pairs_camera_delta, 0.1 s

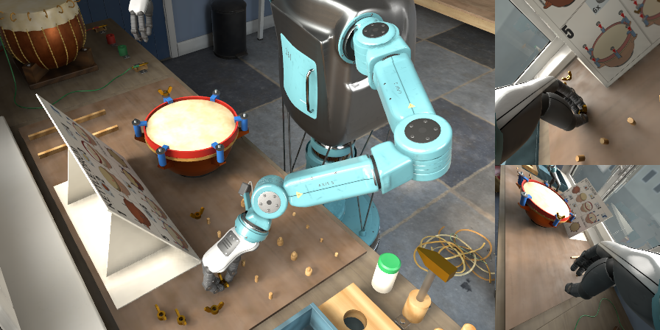R -308 -396 1316, 1 75 66, -25 64 -72, 26, tips 15 26 125, 24 67 126, 6 67 125. L -50 235 889, 1 75 67, 82 -39 42, 8, tips 15 -34 124, 24 -57 125, 6 -58 125. Base. Camera 790, -1 -75 -67

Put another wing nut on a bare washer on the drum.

R: position x=+0 y=+0 z=+0 grip=+1 thumb thumb_x=+0 thumb_y=+0 thumb_z=+0 index index_x=+0 index_y=+0 index_z=+0 middle middle_x=-1 middle_y=+0 middle_z=+1 | L: position x=+0 y=-11 z=-10 rotation rx=+0.0 ry=-0.4 rz=-0.3 grip=-8 thumb thumb_x=+1 thumb_y=-8 thumb_z=-2 index index_x=-1 index_y=+4 index_z=-1 middle middle_x=+0 middle_y=+4 middle_z=-2 | base forward=+0 left=+0 turn_left=+0.0
